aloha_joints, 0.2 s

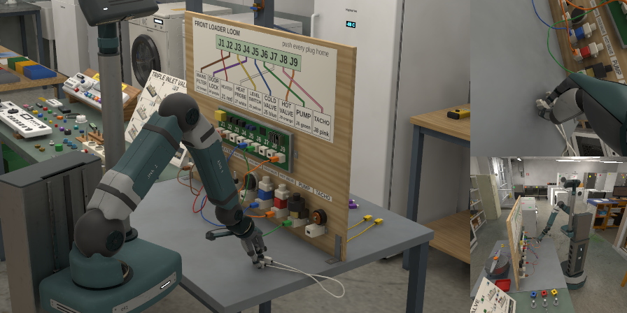R joints -84 41 116 -18 -30, 118 546 17, 31 10 -95, -31 95 0, 1, tips 16 36 124, 16 59 125, 7 43 67. Torso joints 668. Base. Camera 1186 -979 995, -57 75 -33, 80 60 -1
[-1.472, 0.723, 2.022, -0.316, -0.523, 0.01, 0.016, 0.036, 0.124, 0.016, 0.059, 0.125, 0.007, 0.043, 0.067, 0.668, 0.000, 0.000, 0.000]

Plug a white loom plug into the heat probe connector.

[-1.468, 0.690, 2.039, -0.295, -0.522, 0.00, 0.016, 0.044, 0.122, 0.017, 0.051, 0.123, 0.007, 0.043, 0.065, 0.668, 0.000, 0.000, 0.000]
